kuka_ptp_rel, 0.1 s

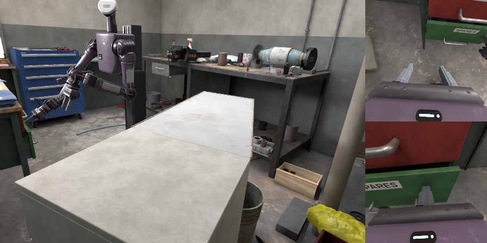R joints 34 25 -76 66 27 -33 62, 652 -132 594, 88 -1 -48, -1 -100 0, 0. L joints -5 -2 2 122 -38 -92 34, 474 181 744, 43 0 -90, -1 -100 0, 68. Torso joints 592. Base. Camera 863 1608 1160, -65 -68 -34, -73 68 4

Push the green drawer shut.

R: PTP_REL {A1 0.95, A2 -0.36, A3 -1.42, A4 -1.17, A5 0.17, A6 0.25, A7 1.41}
R: GRIP(1.8)
L: PTP_REL {A1 -0.03, A2 0.11, A3 -0.05, A4 -0.06, A5 0.01, A6 0.11, A7 0.09}
